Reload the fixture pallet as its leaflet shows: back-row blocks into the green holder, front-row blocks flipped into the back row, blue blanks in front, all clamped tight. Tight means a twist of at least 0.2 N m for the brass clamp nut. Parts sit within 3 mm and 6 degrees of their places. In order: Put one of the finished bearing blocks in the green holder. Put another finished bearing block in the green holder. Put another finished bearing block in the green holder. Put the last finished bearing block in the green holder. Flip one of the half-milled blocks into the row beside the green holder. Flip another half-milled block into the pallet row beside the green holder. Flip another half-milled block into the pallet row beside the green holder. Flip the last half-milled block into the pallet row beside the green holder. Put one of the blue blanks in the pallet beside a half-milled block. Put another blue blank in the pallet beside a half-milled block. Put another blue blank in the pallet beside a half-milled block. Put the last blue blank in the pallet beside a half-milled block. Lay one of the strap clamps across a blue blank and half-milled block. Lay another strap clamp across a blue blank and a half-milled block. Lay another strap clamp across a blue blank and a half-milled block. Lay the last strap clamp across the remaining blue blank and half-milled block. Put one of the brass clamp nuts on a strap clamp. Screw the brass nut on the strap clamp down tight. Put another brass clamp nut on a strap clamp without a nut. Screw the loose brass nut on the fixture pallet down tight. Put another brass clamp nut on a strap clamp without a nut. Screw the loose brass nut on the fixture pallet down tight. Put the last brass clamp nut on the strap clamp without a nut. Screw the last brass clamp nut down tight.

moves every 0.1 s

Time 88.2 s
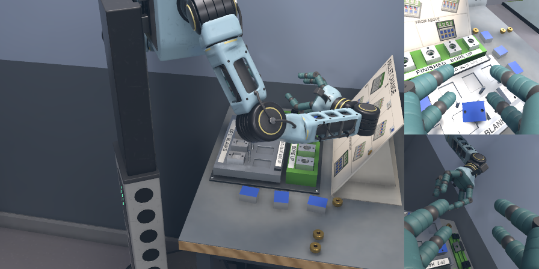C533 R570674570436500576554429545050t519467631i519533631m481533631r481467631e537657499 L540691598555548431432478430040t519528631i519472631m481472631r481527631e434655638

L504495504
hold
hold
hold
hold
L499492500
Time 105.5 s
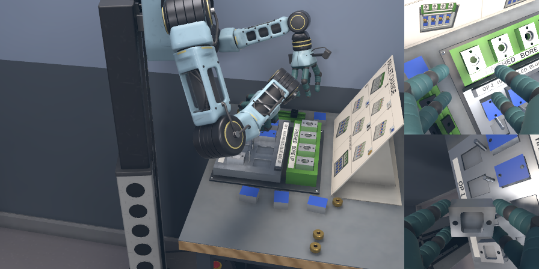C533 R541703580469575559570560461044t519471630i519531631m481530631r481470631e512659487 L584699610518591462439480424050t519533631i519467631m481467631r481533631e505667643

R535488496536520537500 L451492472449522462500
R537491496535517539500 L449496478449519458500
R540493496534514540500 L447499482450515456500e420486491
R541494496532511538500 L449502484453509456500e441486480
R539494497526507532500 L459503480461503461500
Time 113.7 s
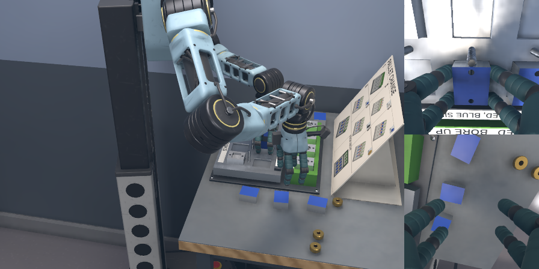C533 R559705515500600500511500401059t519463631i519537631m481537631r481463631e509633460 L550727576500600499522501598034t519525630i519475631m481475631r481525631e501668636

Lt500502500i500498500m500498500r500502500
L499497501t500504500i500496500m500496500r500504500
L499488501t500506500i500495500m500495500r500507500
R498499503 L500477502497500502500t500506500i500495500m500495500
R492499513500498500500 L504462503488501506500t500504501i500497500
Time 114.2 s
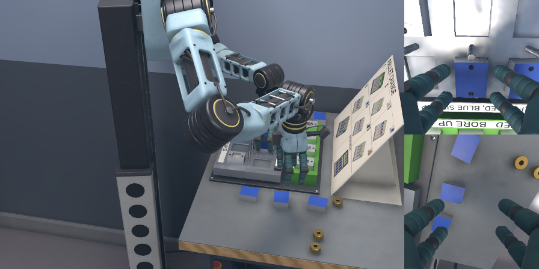C533 R559705515500600500511500401060t519462631i519538631m481538631r481462631e509633460 L550723576500600498522502598046t519531630i519469631m481469631r481531631e501668636

R484498526500494500500 L509452505476503511500
R474497543500485500500 L515451507460505516500e495500519
R466498556500475500500 L520456509448505521500e496500517
R461499564500464500500 L525465511439505523500e501499509
R459501567500456500500 L529473511435504523500e513498500
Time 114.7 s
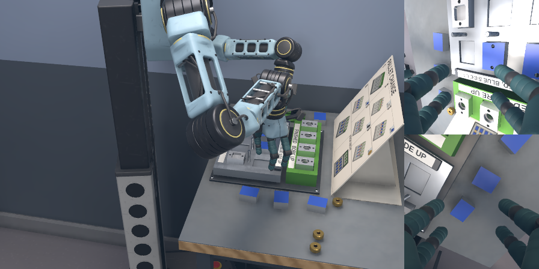C533 R547705533500600500540499409060t519462631i519538631m481538631r481462631e510641465 L556705578475577441519563575049t519533631i519467631m481467631r481533631e500668643

R459505567500449500500 L533479511433502522500e527496490
R459510567500445501500 L536483510435500520500
R460518564500444501500 L535486508445499516500
R464526558501446501500e519525542 L531487506458498512500
R472533543501458500500e514517532 L521490504475498507500
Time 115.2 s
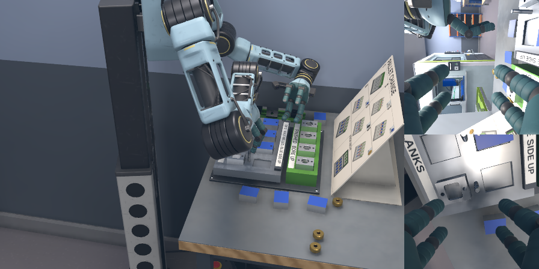C533 R531710557500600499589499455060t519462631i519538631m481538631r481462631e516655482 L568698581464511407503599511049t519533631i519467631m481467631r481533631e517664638

R482536527501473500500e507510522
R490533513501486500500e501506512
R495529505e498503506 L499499500499500500500
R497524501e498502502
R499519500
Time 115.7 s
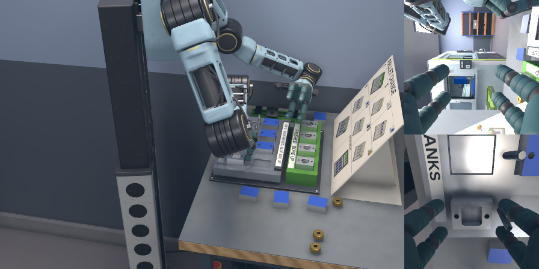C533 R526724564500600499598500479060t519462631i519538631m481538631r481462631e518658489 L571696582465500406500600500049t519533631i519467631m481467631r481533631e523661637

R499512499
hold
hold
R499500500
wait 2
Rt500505500i500495500m500495500r500505500
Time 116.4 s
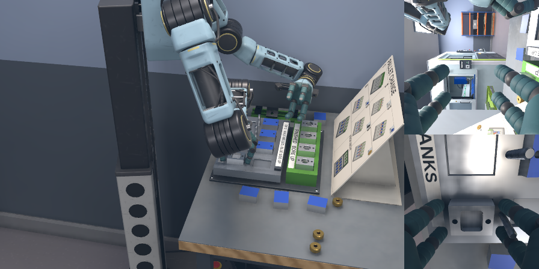C533 R527726563500600500598500478060t519462631i519538631m481538631r481462631e517658489 L571697582465500407500600500049t519533631i519467631m481467631r481533631e523661637

R499501500
Rt500505500i500495500m500495500r500505500
Rt500505500i500495500m500495500r500505500
Rt500502500i500499500m500499500r500501500
Rt500510498i500485498m500484497r500516498
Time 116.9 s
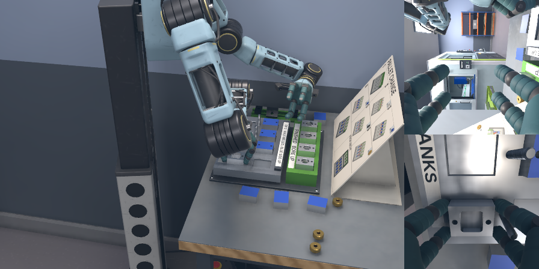C533 R527726563500600500598500478048t519468631i519532631m481532631r481468631e517658489 L571697582464500407500600500049t519533631i519467631m481467631r481533631e523661637

Rt500523493i500465488m500465488r500534489
R499499500t500534486i500452475m500452475r500548476
R499494500t500529489i500457479m500457479r500542480
R500487500t500523492i500463484m500463484r500536485
R501477500503501499500t500519494i500468488m500468488r500530489
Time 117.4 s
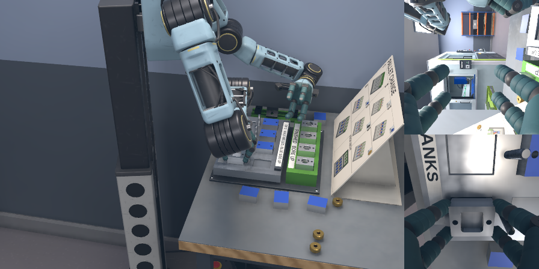C533 R527724563500600500598500478043t519471630i519530631m481530631r481471631e517658488 L571697582464500407500600500049t519533631i519467631m481467631r481533631e523661637

R502469499506501497500t500517496i500472491m500472491r500527492
R504463498514502494500t500515496i500474492m500474492r500524492
R506462496522502491500t500515497i500475493m500475493r500524493
R510464494532503487500t500514497i500476493m500476493r500523493
R514467493540504484500
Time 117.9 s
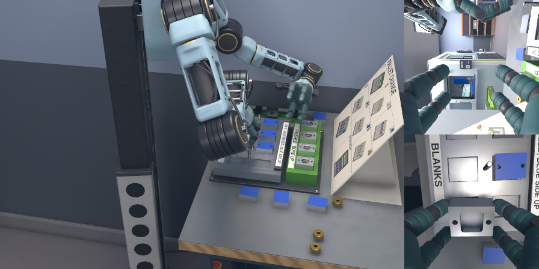C533 R530710563510596528597497474044t519470630i519530631m481530631r481470631e514650475 L571697582464500407500600500049t519533631i519467631m481467631r481533631e523661637

R518471492547504481500
R520475492550504480500 L497499499
R521479492552503480500 L489496498
R520484492552501481500 L478494496e472512505
R519489490551499482500 L466496493e461515507
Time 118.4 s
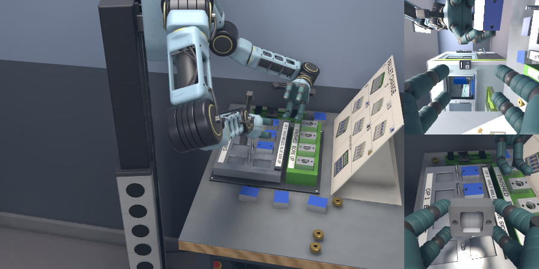C533 R541700562531550581594496466044t519470630i519530631m481530631r481470631e500632458 L567696580465501406500600501049t519533631i519467631m481467631r481533631e519663637

R520492488549499483500 L458500488e458514505
R523493488541501486500 L460503479
R524493490531501489500 L467503471
R518495494519501493500 L477502470
L485501474
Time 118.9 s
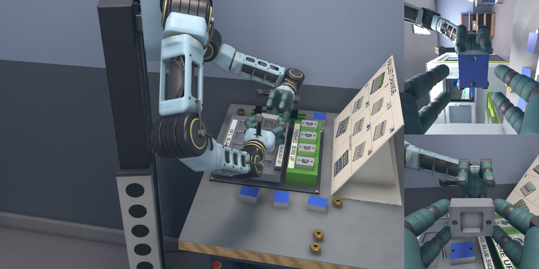C533 R550697559535502594594500465044t519470630i519530631m481530631r481470631e493643465 L554696570465500407500600500049t519533631i519467631m481467631r481533631e505667636

L489500480
R500499501 L491499485
L493499491
hold
hold
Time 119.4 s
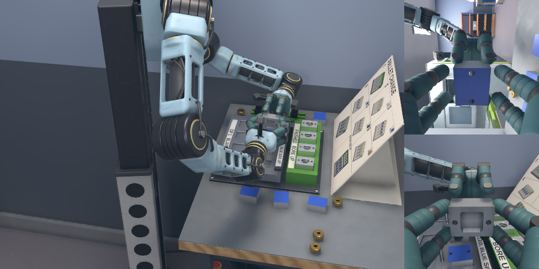C533 R550696559535500594594500465044t519470630i519530631m481530631r481470631e493645466 L552696565464500407500600500049t519533631i519467631m481467631r481533631e503667633

hold
hold
L499500501
Lt500495500i500505500m500505500r500495500
hold
Lt500495500m500505500
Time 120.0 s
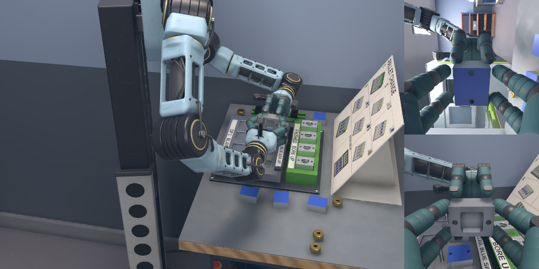C533 R550696559535500594594500465044t519470630i519530631m481530631r481470631e493645466 L552696564465500406500600500043t519529631i519470631m481470631r481530631e503667633

Lt500495500i500505500m500505500r500495500
Lt500496500m500505500
Lt500494498i500508498m500509498r500492498
Lt500481493i500528490m500527490r500473490
Ri500475492m500475492r500524492 Lt500471487i500542478m500542478r500458478
Lt500471486i500543476m500542476r500458477
Lt500473488i500541478m500540478r500461479
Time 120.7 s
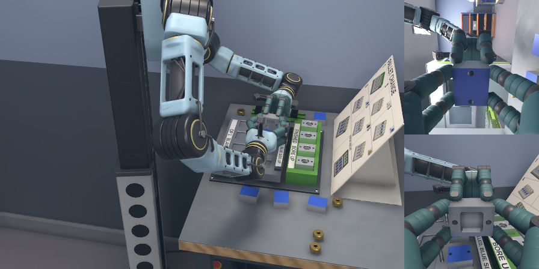C533 R550696559535500594594500465044t519470631i519530631m481530631r481470631e493645466 L552696564465500406500600500033t519524630i519474630m481475631r481524630e503667633

Lt500475490i500539480m500539480r500463481
Lt500476490i500538481m500537481r500464482
Rt500515497i500474492m500474492r500526492 Lt500477491i500537482m500537482r500465483
Li500536483m500536483r500466484
hold
Lt500478491
Lm500535483
L499499502
hold
Lt500477491i500537482m500536482
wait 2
Rt500508499i500487497m500487497r500513497
R499500499t500501500i500501500m500501500r500501500
Rt500498500i500502500m500502500r500498500
R498500498t500496500i500504500m500504500r500496500 L499499502
R495500492t500494500i500505500m500506500r500495500 L501499506
R491499484t500495500m500505500r500495500 L503499510
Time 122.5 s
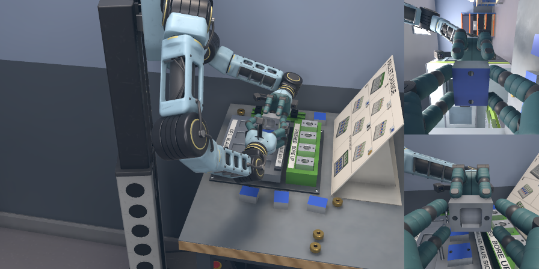C533 R550697557535500594594500465055t519464631i519535631m481535631r481465631e493644466 L553696565465500406500600500033t519524630i519474630m481475631r481524630e503667633

R487499473t500497500m500503500r500497500 L505499514
R485498462r500499500 L505500516501500500500
R484496448 L505500516505500499500
R486494438 L503500514511500497500
R496494432 L499501508522500493500
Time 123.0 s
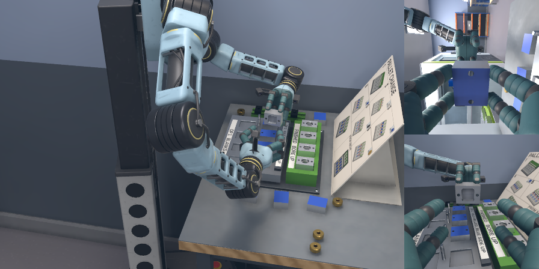C533 R545696541535501594594500465058t519462631i519537631m481537631r481463631e491634459 L555697571465505407501600505033t519524630i519474630m481475631r481524630e504667636

R507495432 L494502501533500488500
R511500442 L490504493543499485500
R509505455 L487506487548498483500
R505505473 L486509484551497481500e497500502
L485512482551496480500
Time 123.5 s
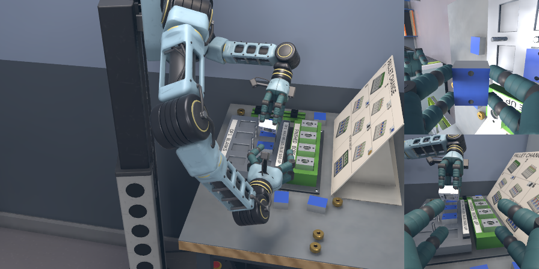C533 R549696518535500594594500465058t519462631i519537631m481537631r481463631e494629456 L550702567472568432518573566033t519524630i519474630m481475631r481524630e498668642

R500501496 L485517480551495479500t500478492
L485523480551495479500
L487533481547495480500
L489541483541495482500
L492542489528497486500
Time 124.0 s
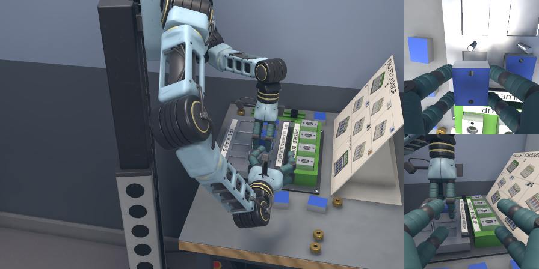C533 R549697517535500594594500465058t519462631i519537631m481537631r481463631e494630457 L546715560495599490523511597033t519524630i519474630m481475631r481524630e505667630

L495536495516499491500
L497524500
hold
hold
L499501501500500500500
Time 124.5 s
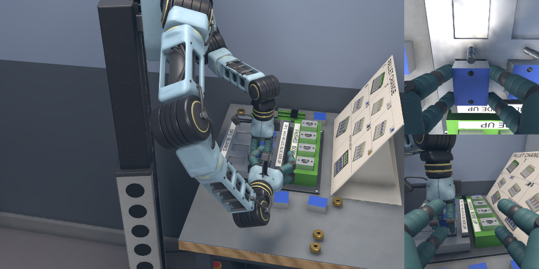C533 R549696518535500594594500465058t519462631i519537631m481537631r481463631e494630457 L545723559500600500523500597033t519524630i519474630m481475631r481524630e506666625

L499500501
hold
L500500501
L500503501499500501500
L501506500
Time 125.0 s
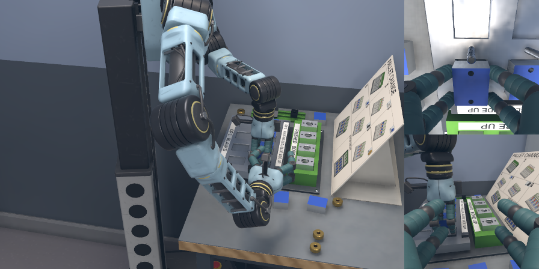C533 R549697518535500594594500465058t519462631i519537631m481537631r481463631e494630457 L545724559500600500522500597033t519524630i519474630m481475631r481524630e506666625

L500509500
L500509501
hold
L499502501
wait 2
L499499501t500489497i500520493m500520493r500482494
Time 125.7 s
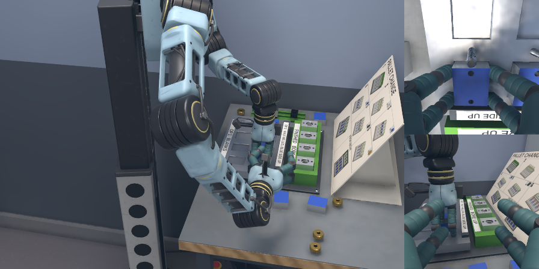C533 R549697518535500594594500465058t519462631i519537631m481537631r481463631e494630457 L546727559499600499523501597034t519524630i519474630m481475631r481525630e507666625

Lt500501500i500501500m500501500r500501500
L499498501t500502500i500498500m500498500r500502500
L499497501t500503500i500496500m500496500r500503500
L499490501t500506500i500493500m500493500r500506500
L501482503500498500500t500507500i500493500m500493500r500507500
L509477512500492500500i500496500m500495500
